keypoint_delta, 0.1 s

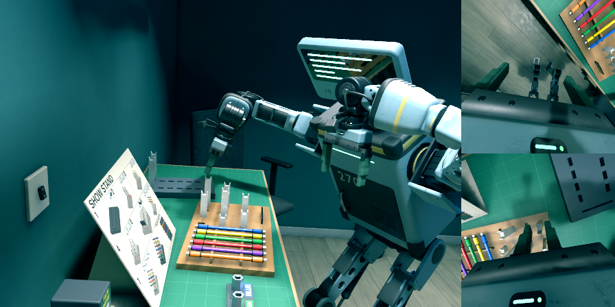R -49 447 1390, -34 94 2, 6 1 100, 26. L 302 311 993, 0 100 0, -53 0 85, 110. Base. Camera 601, 2 27 96, 100 -6 0

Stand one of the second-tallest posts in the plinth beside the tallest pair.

R500511499502500501502500501 L500500500 B500500500
